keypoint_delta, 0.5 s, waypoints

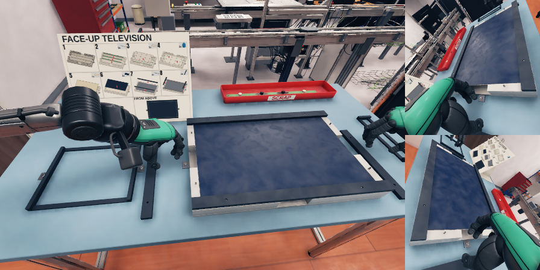R 493 366 320, -1 100 2, -88 -2 48, 38, tips 15 20 124, 24 74 125, 7 73 125, -10 40 66, -22 39 60. L -87 366 270, 1 100 1, -75 2 -66, 38, tips 15 -20 124, 24 -73 125, 6 -74 125, -10 -40 66, -21 -39 60. Base. Head -6 40. Camera 446, 1 72 70, 100 -1 0

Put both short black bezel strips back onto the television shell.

R529502506514500523490502467t500501500i500500500m500499500r500500500l500500500 L454503503489498522507500468t500500500i500500500m500500500r500500500l500500500 B500500500 E500499
